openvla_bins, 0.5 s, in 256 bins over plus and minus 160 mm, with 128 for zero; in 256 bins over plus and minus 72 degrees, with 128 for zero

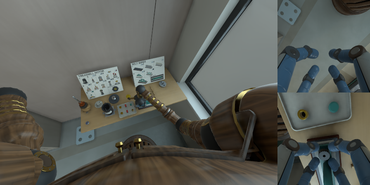R 15 126 1011, 0 53 85, 63 -66 41, 38, tips 0 -28 179, 28 0 179, -1 30 179, -27 0 179. L -575 514 415, 0 53 85, 98 -15 9, 40, tips 0 30 179, 30 0 179, 0 -29 179, -30 0 179. Base. Head -10 58. Camera 1799, 0 -53 -85

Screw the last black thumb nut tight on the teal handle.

128 127 127 129 105 90 46 128 128 128 128 128 128 129 126 128 128 128 128 128 128 128 128 128 128 52 128 128 128 128 128 128 128 128 128 128 128 128 128 128 128 128 128
